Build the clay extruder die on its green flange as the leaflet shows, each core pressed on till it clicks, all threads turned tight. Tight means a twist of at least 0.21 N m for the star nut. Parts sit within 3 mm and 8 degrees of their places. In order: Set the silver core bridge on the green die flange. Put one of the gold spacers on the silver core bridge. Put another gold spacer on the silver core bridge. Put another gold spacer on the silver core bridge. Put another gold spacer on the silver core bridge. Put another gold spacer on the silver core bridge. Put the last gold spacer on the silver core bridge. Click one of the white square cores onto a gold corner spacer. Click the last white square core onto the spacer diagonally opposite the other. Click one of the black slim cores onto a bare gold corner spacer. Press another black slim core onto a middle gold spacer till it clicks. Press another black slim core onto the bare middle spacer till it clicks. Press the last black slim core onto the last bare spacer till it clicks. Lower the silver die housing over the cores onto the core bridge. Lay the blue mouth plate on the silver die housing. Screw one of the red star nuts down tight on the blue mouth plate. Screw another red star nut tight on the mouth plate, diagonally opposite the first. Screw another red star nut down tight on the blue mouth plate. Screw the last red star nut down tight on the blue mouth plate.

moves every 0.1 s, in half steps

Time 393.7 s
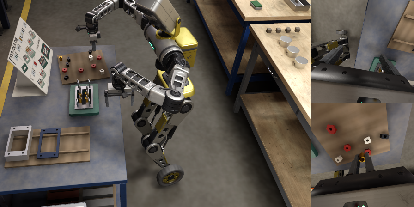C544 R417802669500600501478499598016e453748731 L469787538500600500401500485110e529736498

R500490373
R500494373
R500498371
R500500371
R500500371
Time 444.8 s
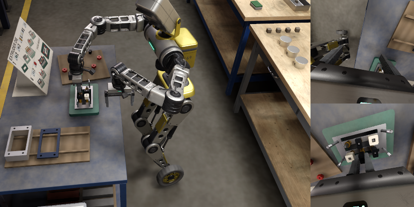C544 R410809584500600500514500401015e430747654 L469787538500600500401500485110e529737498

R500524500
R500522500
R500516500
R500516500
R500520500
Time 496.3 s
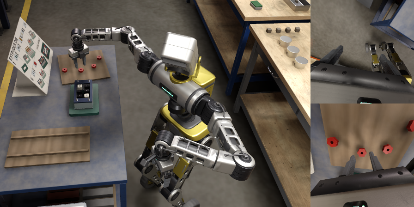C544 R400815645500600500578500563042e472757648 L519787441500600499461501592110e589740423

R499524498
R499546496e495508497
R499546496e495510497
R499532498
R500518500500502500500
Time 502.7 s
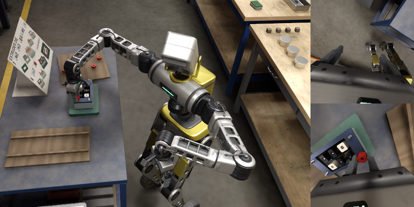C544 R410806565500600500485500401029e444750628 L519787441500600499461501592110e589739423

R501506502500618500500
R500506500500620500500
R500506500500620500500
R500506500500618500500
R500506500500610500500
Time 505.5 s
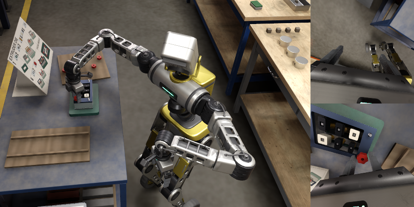C544 R410807565500600501572500431039e444751628 L519787441500600499461501592110e589739423

R500500500500378500500
R500500500500378500500
R500500500500378500500
R500500500500378500500
R500500500500378500500
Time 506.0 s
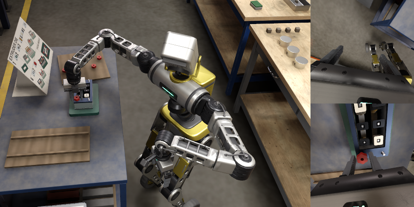C544 R410807565499600500594501535039e445751628 L519787441500600499461501592110e589739423

R500500500500378500500
R500500500500378500500
R500500500500378500500
R500500500500378500500
R500500500500380500500
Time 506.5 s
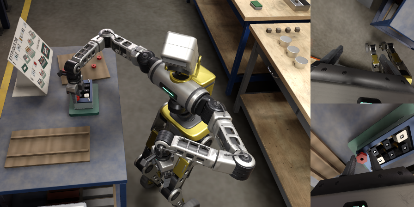C544 R410807565499600499509501600039e445751629 L519787441500600499461501592110e589739423

R500500500500388500500e498494499
R500500500500428500500
R499500498500472500500
R500502500
hold
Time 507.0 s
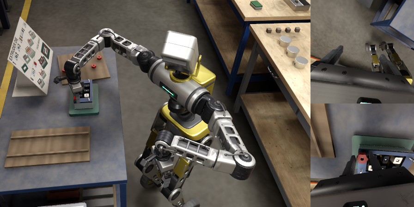C544 R410807565500600499456501590039e445750628 L519787441500600499461501592110e589739423

R500500500500502500461
R500500500500506500500
R500500500500514500500
R501500502500536500500
R501500502500562500500
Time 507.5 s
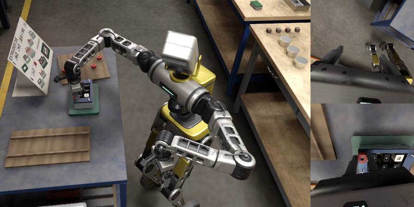C544 R410807565500600499469501595029e445750628 L519787441500600499461501592110e589739423

R500500500502590499500
R500500500500612500500
R500500500500620500500
R501500502500622500500
R501500502500622500500
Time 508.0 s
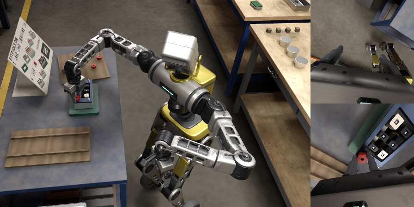C544 R410807565499600500561501579029e445750628 L519787441500600499461501592110e589739423

R501500502500622500500
R500500500500622500500
R500500500500622500500
R501500502500622500500
R501500502500622500500
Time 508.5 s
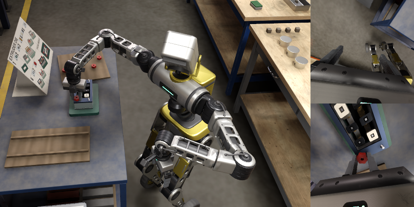C544 R410807565499600500598501479029e444751628 L519787441500600499461501592110e589739423

R501500502500622500500
R501500502500622500500
R501500502500624500500
R501500502500624500500
R501500502500622500500
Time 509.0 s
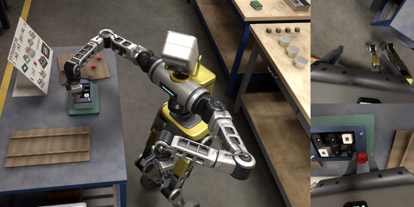C544 R410807565500600501523501403029e444751628 L519787441500600499461501592110e589739423

R501498502500622500500
R501498502500622500500
R501498502500622500500
R501498502500622500500
R501498502500622500500
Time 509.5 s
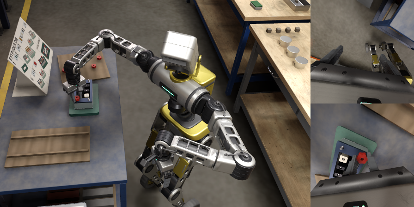C544 R410807565501600500423501437029e444751628 L519787441500600499461501592110e589739423

R501498502500624500500
R501498502500616500500
R501498502500572500500
R501498502500526500500
hold
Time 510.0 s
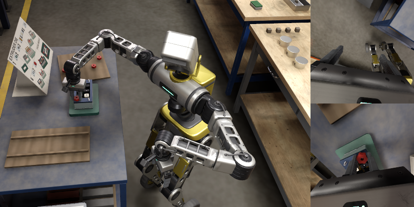C544 R410807565501600499400501509029e445751628 L519787441500600499461501592110e589739423

hold
R501498502500494500510
R501498502500486500500
R500498500500464500500
R499500498500438500500
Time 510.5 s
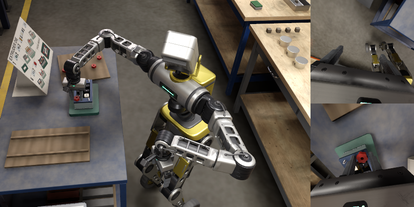C544 R410807565501600500400501496039e445751628 L519787441500600499461501592110e589739423

R500502500500410500500
R500500500500390500500
R500500500500380500500
R500500500500378500500
R500500500500378500500
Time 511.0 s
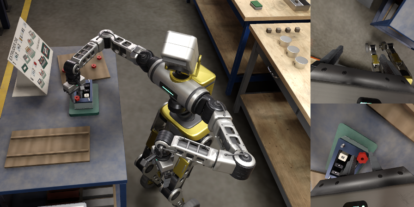C544 R410807565501600500447501415039e444752628 L519787441500600499461501592110e589739423

R500500500500378500500
R500500500498378501500
R500500500498378501500
R500500500500378500500
R498500501500378500500
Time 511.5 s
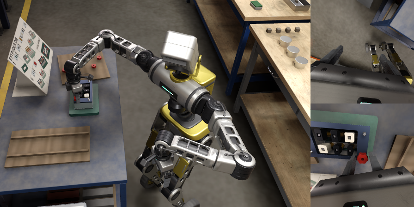C544 R410807565500600501554500416039e444752628 L519787441500600499461501592110e589739423

R498500501500378500500
R500500500500378500500
R500500500500378500500
R500500500500378500500
R500500500500378500500
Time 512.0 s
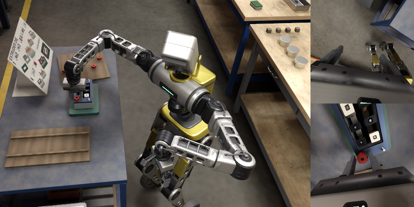C544 R410807565500600500599500512039e445752628 L519787441500600499461501592110e589739423

R500500500500378500500
R500500500500378500500
R500500500500378500500
R502500499499378498500
R502500499499378498500
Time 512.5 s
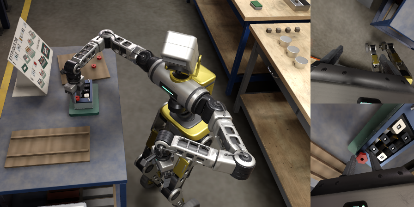C544 R410807565500600500532500595039e445752628 L519787441500600499461501592110e589739423

R500500500500380500500
R498500501500388500500
R500500500500428500500
R500500500500472500500
hold
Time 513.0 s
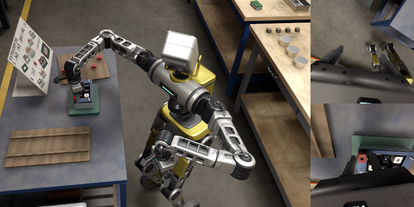C544 R410807565500600499457501590039e445752628 L519787441500600499461501592110e589739423

hold
R500500500500506500461
R500500500500516500500
R500500500500538500500
R500500500500562500500
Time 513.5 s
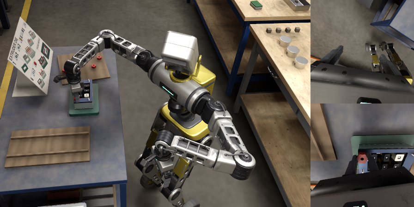C544 R410807565500600499470501595029e445752628 L519787441500600499461501592110e589739423

R500500500500590500500
R500500500500610500500
R500500500500620500500
R501500502500622500500
R501500502500622500500
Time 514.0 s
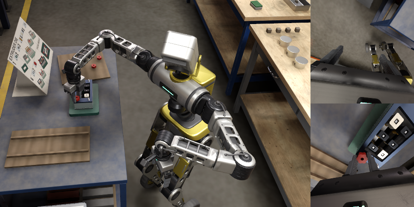C544 R410807565499600499562501578029e445752628 L519787441500600499461501592110e589739423

R501500502502622499500
R501500502500622500500
R501498502500622500500
R501498502502622499500
R501498502500622500500
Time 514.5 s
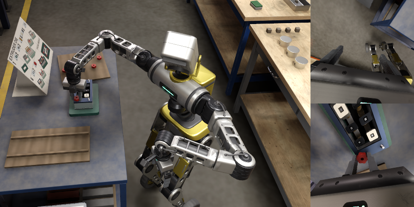C544 R410807565499600500599501489029e445753628 L519787441500600499461501592110e589739423

R501498502500622500500
R501498502500622500500
R501498502500622500500
R501498502500622500500
R501498502500622500500
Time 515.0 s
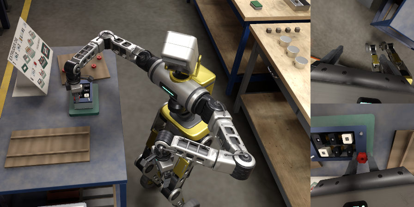C544 R410807565500600501523501403029e444753628 L519787441500600499461501592110e589739423

R501498502500622500500
R501498502500622500500
R501498502500622500500
R501498502500622500500
R500498500500624500500
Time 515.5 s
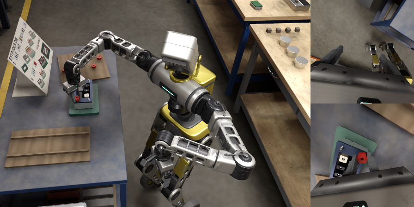C544 R410807565501600500422501437029e444753628 L519787441500600499461501592110e589739423

R500498500500624500500
R500498500500614500500
R501498502500572500500
hold
R500498500500504500500
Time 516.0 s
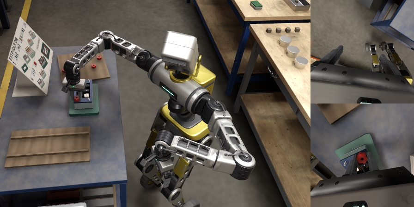C544 R410807565501600500400501509029e445753628 L519787441500600499461501592110e589739423

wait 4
R501496502
hold
hold
R500496500500494500510
R500496500500486500500
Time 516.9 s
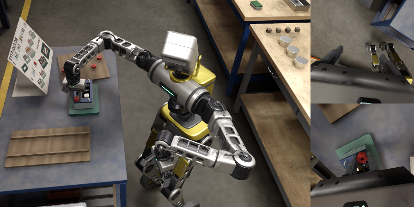C544 R410807565501600500400501508029e445753628 L519787441500600499461501592110e589739423

R500496500500464500500
R500496500500438500500
R501496502500410500500
R500500500500388500500
R500500500500380500500e498494501
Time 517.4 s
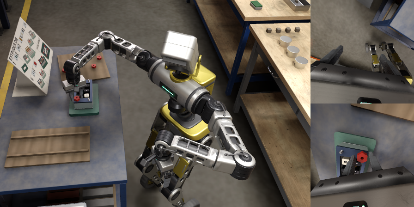C544 R410807565500600500423501437039e444753628 L519787441500600499461501592110e589739423

R502500499500378500500
R500500500500378500500
R500502500500378500500
R500500500500378500500
R500500500500378500500
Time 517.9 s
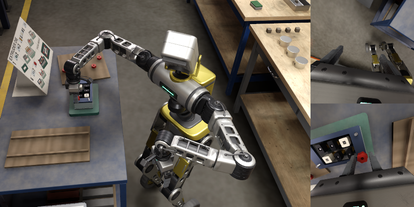C544 R410807565500600501523501403039e444753628 L519787441500600499461501592110e589739423

R500500500500378500500
R500500500500378500500
R500500500500378500500
R500500500500378500500
R500500500500378500500
